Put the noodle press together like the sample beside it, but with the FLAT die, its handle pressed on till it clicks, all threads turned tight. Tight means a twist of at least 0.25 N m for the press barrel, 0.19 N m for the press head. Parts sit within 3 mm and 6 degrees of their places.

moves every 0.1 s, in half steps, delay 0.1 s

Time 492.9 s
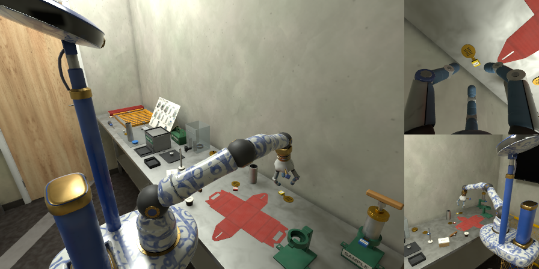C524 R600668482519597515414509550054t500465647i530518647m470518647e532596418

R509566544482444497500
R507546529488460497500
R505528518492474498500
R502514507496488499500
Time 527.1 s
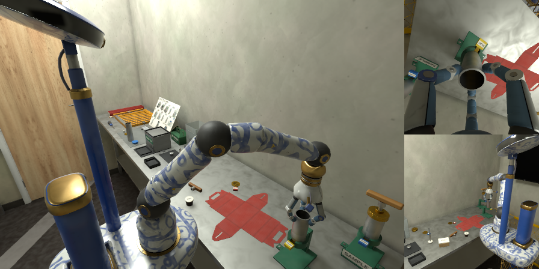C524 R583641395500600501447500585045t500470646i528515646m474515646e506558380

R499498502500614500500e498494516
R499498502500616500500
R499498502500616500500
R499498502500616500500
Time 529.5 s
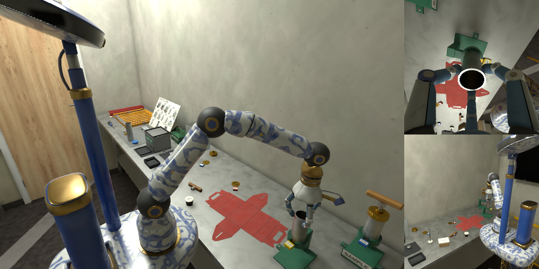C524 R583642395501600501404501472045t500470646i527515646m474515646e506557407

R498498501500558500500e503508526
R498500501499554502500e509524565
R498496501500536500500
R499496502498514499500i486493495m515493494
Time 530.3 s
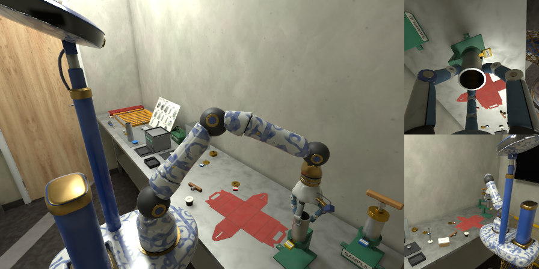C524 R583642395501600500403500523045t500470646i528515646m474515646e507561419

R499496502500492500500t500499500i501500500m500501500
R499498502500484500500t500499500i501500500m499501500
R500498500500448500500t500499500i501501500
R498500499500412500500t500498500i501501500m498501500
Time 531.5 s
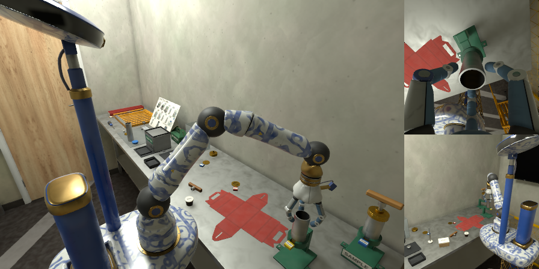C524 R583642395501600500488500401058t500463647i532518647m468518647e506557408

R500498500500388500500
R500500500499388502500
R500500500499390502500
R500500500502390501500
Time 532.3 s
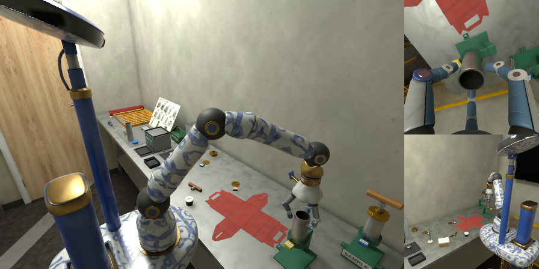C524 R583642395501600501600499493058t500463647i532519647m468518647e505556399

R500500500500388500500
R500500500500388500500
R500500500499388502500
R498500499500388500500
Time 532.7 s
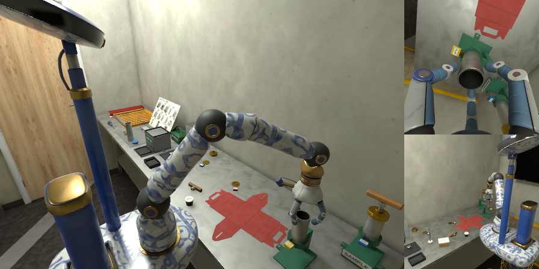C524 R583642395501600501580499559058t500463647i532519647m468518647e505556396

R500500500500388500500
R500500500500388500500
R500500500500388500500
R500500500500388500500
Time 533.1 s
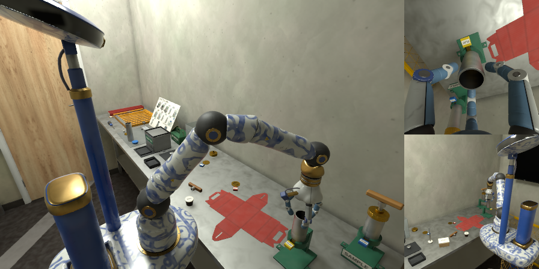C524 R583642395501600501512499599058t500463647i532519647m468518647e505556391

R500498500500388500500
R500500500500388500500
R500500500500388500500
R500500500500388500500t500503500i497499500m502499500
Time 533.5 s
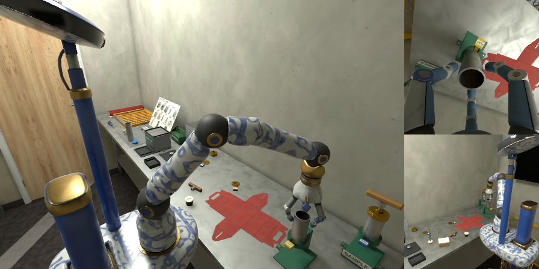C524 R583641395500600501436500577058t500463647i532519647m468518647e506556387

R500500500500388500500t500508500i495497500m507496500
R500500500500396500500t500505500m504498500
R500500500501430498500t500505500i496497500m504498500
R500500500501470498500t500501500i499500500m504498500
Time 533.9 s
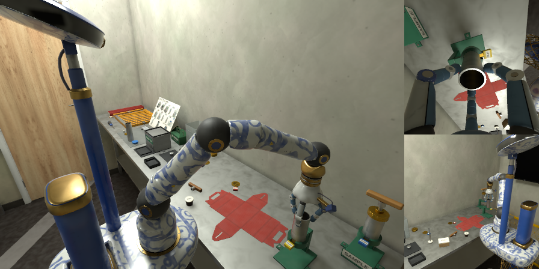C524 R583642395500600500400500509049t500468647i529517647m472516647e506557383

Rt500508497i490494496m511494496
R500500500500512500500t500516494i480488491m520489491
R500498500500552500500t500522491i473483486m527485486
R500498500500590500500
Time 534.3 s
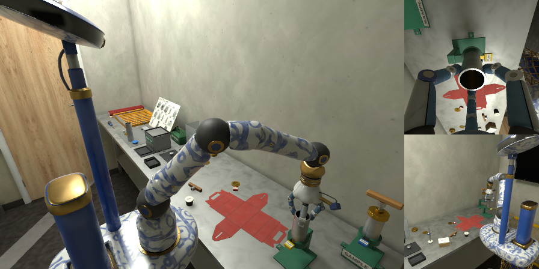C524 R583642395501600501400501498045t500470646i527516646m474516646e506557382

R500498500500610500500i474486487m525484487
R498498499500614500500i473486487
R498498499500614500500
R500498500500614500500
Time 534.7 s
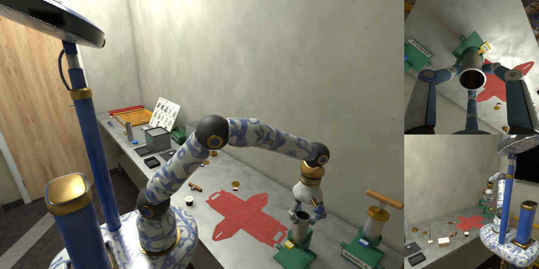C524 R583642395501600500431500572044t500470646i527515646m475515646e505556388

R499498502500614500500
R499498502500614500500
R499498502502614501500
R499498502502614501500
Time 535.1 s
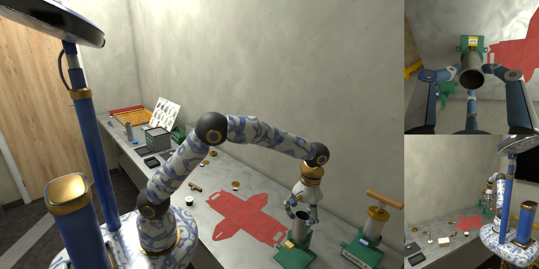C524 R583642395501600500495500600044t500470646i527515646m475515646e505556391

R499498502500614500500
R499498502500614500500
R499498502500614500500
R499498502500614500500i474487487m525484486
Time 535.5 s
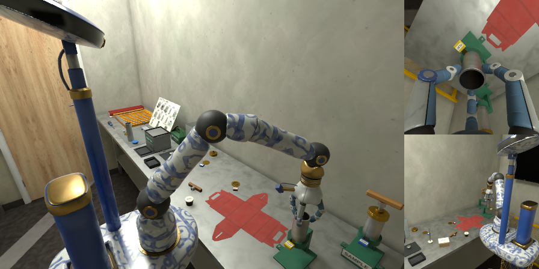C524 R583642395501600500570499571043t500470646i526515646m474515646e505556395

R499498502500614500500
R499498502501616498500
R499498502501616498500
R499498502500614500500
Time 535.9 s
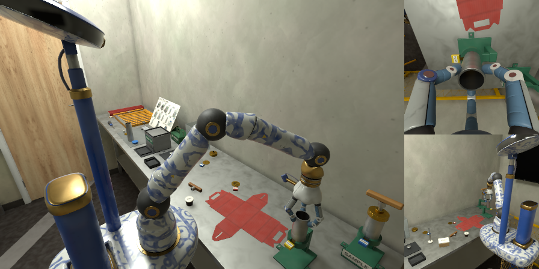C524 R583642395501600501599500486044t500470646i526515646m474515646e505556401

R500498500500614500500
R500498500500614500500
R500498500498614499500
R500498500498614499500
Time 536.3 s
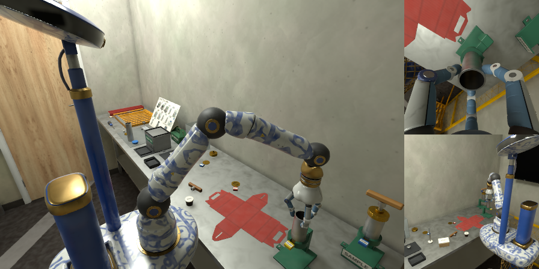C524 R583642395500600501557501418044t500471646i526516646m474515646e506557405

R500496500499614498500
R500496500501614498500
R500498500500614500500
R500496500500614500500
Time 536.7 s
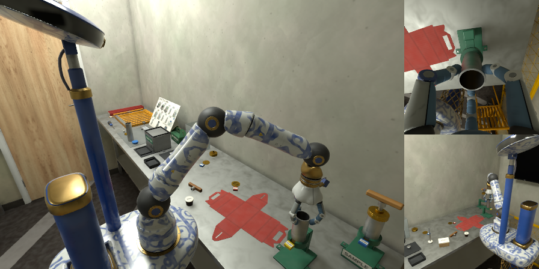C524 R583642395501600501489501401044t500471646i526516646m474515646e506558409

R499496502498614499500i475485487m525483486
R499496502498614499500
R499496502500614500500e501506519
R500496500500612500500
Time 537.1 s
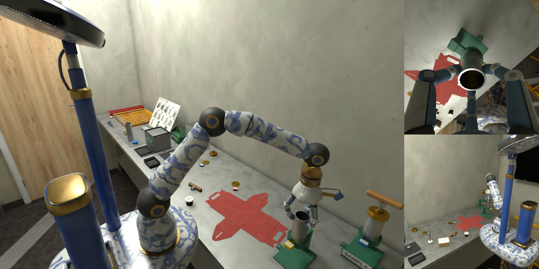C524 R583643395500600501414501449044t500471646i527515646m474516646e507560415

R498496499500602500500i472488487m523481487
R498496499498588499500i469494487m520477487
R499498498498576499500i466499487m516474487e506520537
R498496499500548500500t500521491i466504488m515471487
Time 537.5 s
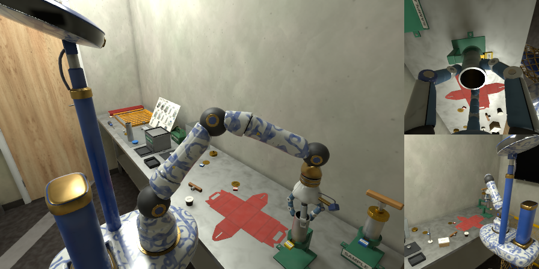C524 R583643395501600501401501515043t500471646i530503645m481523645e508562420

Rt500520492i468509490m512467487e503512519
Rt500519492i469512490m510465487
Rt501518493i469514491m509465488
Rt500513495i478508494m510476492
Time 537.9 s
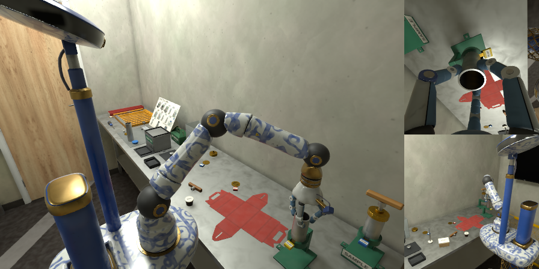C524 R583643395501600501404501527043t500471646i530502645m481524645e508564422

Rt500504499i495501499m503494499
Rt500499500i501500500m500501500
Rt500499500m499501500
Rt500499500i500502500m498501500
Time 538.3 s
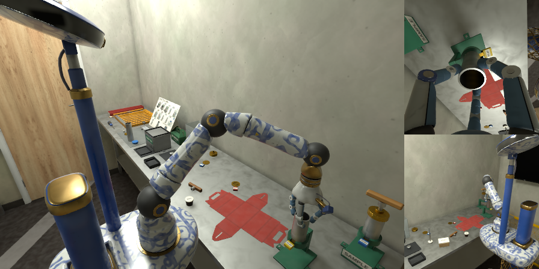C524 R583642395501600501404501528047t500469646i533502645m481525646e508564423

Rt500499500i500502500m498501500
Rt500497500i501503500m497501500
Rt500497499i501503500
Rm498501500
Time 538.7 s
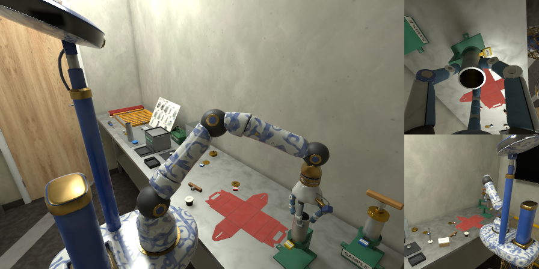C524 R583642395501600501404501529052t500466646i534504646m478526646e508564423

Rt500501500i501504500m497499500
Rt500501501i499507501m495495501
Rt500500501i497509501m495494501
Ri497508501m496494501
Rm497496500
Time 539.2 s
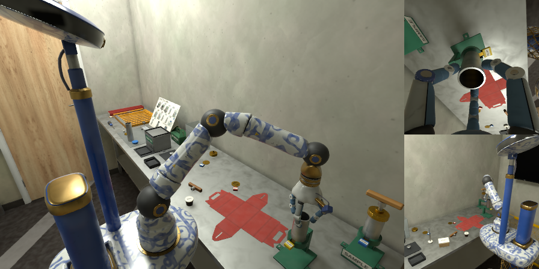C524 R583642395501600501404500529053t500466647i532513646m472521646e508564423

Ri499503500
R500496500t500497500i502503500m497500500
R500476500t500496500i503503500m496502500
R499458504t500496500
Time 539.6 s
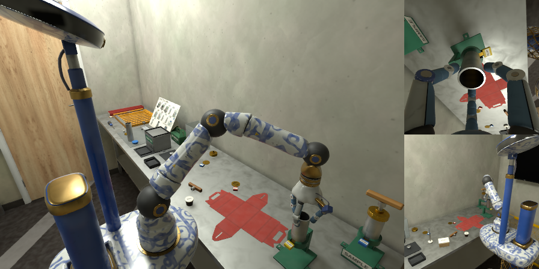C524 R583642395501600501404500529054t500465647i531517647m470518646e508564423

R499450518500498500500m498501500
R500452539499494498500t500504500i496498500m503498500e487502532
R495466571500484494500t500505500m504497500e468494541
R488482596499472487500t500505500i495498500m504497500
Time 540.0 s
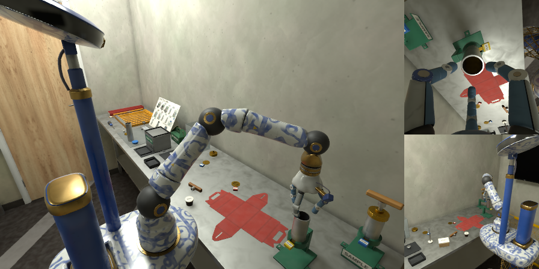C524 R583632401502600500403502526057t500463647i532518647m468519646e504562428

R478490610500456479500t500505500i495498500m504497500
R471494614499442473500t500501500i498499500m501499500
R464496615498436468500t500507498i491495497m509495497
R461498612497434464500t500502500i499499500m502499500
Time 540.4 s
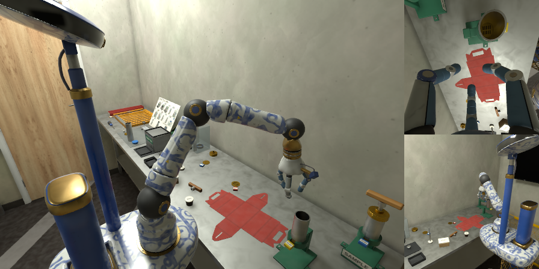C524 R580630421515599502401515498047t500468647i527516647m472516646e491556432

R457500611495432464500t500505498i494496498m506497498
R451502609495432464500t500499501i503501501m498501501
R449504609495434465500m498501501
R448504608495434465500t500498501
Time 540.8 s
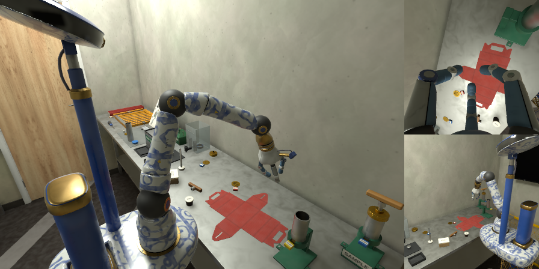C524 R570630447539591514425541448039t500472646i524513646m476514645e469545423

R444504607493434467500
R440506604491436471500
R439506601488436474500
R437506601487438478500
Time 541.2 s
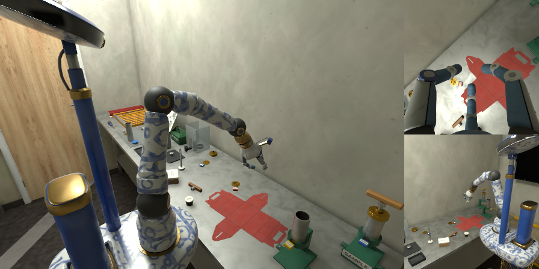C524 R559631467549583528462549421043t500470647i526515646m474515646e464543418

R435506600484438481500
R432506597484438483500
R430506595484438481500
R428506594484438481500
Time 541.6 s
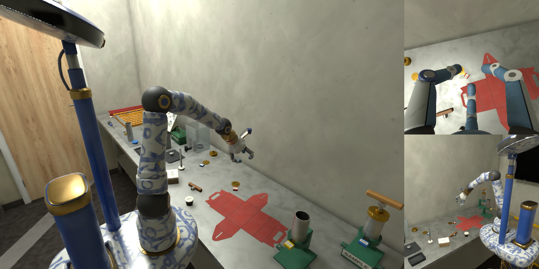C524 R544633491545579542514540409043t500470647i526515646m474515646e462543419

R425508593485438479500
R423508591484438481500
R422506588481438485500
R420508588477438487500
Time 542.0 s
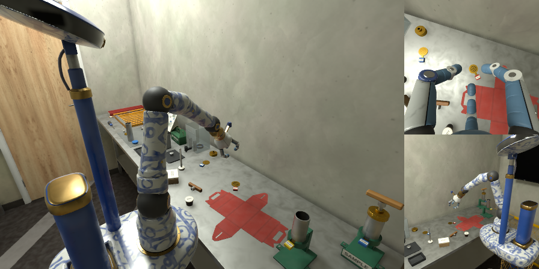C524 R530634508537578550553526419043t500470647i526515646m474515646e462544423

R418508585472438490500
R415508584469436492500
R413508582466436495500
R412508580464436496500
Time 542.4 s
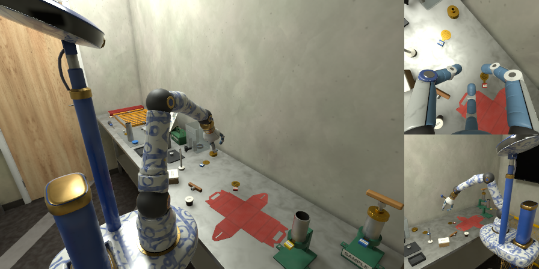C524 R512636526522586547585506448043t500470647i526515646m474515646e462548433

R410510577462434496500
R409510575464434496500
R406512570465434499500
R403512567465436499500
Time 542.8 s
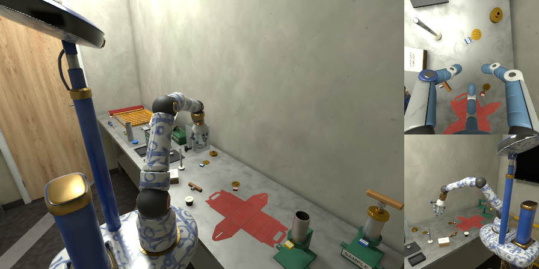C524 R490638543506596526600494499043t500470647i526515646m474515646e463563454

R398512561471444498500
R398514555480454499500
R408516541487470501500
R424520529494484500500
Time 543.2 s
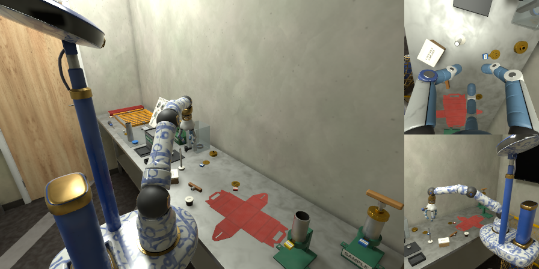C524 R472641554501600509594496535043t500470647i526515646m474515646e460579468

R452524516498492499500
R477526508
R493516502
hold
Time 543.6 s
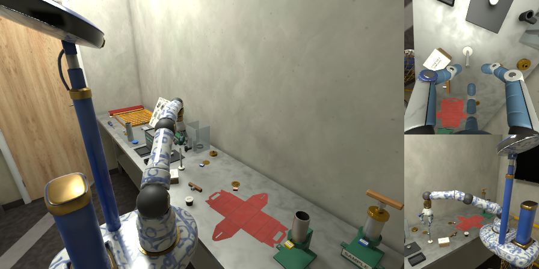C524 R460646558501600506590497543043t500470647i526515646m474515646e456589473

hold
hold
R502500501
hold
R499510498498500501500t500505500i496498500m504498500
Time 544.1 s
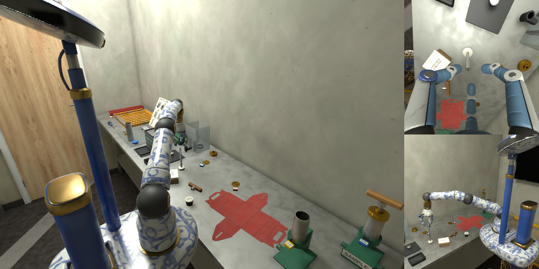C524 R460647558501600506590497543043t500470647i526515646m474515646e456589473

R494526492496500501500
R494540490t500505500i496498500m504498500
R496544493t500504500i496498500m504498500
R501542498t500503499i496498499m504498499
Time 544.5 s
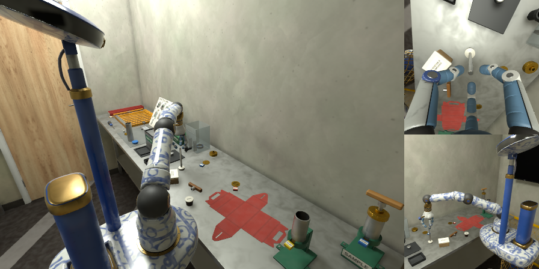C524 R459654556500600504590498543033t500476647i522512646m479512646e455588473

R500540500t500511496i486492494m514492494
R500528500t500502499i498499499m502499499
Rt500507498i492495497m508495497
Rt500495502i506503503m494503503
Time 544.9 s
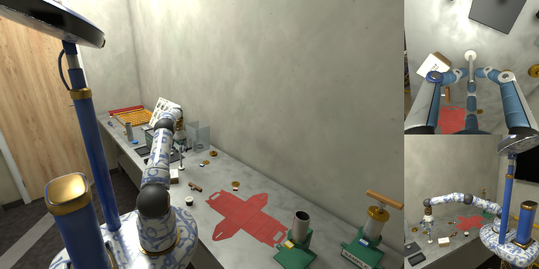C524 R459660556500600504590498543018t500482644i514508644m486508644e455589473

Rt500496502i505503503m495503503
Rt500500502i501501503m499501503
Rt500503501
Rt500504500i496498500m504498500
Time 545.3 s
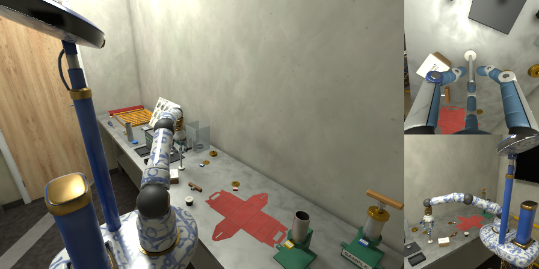C524 R459660556500600504590498543022t500481646i517510647m483510647e455589473

Rt500505500i495497500m505497500
Rt500505500
Rt500504500i496497500m504497500
Rt500505500i495497500m505497500
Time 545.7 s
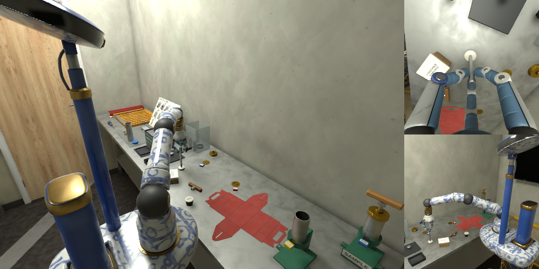C524 R459660556500600504590498543011t500487647i512507647m488507647e455589473

Rt500499500i495497500m501500500
Rt500507496i490494494m510494494
Rt500519488i476486481m525486481
Rt500523486i473485477m529484477
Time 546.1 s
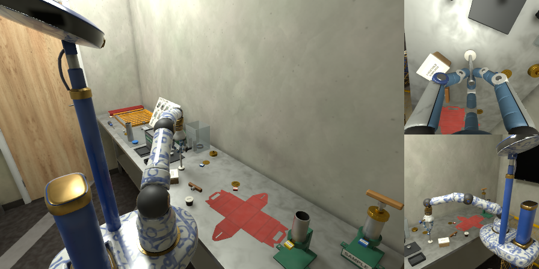C524 R459660556500600504590498543006t500488646i509505647m490505647e455589473

Ri474486479m528485478
hold
hold
R500480500m527484478
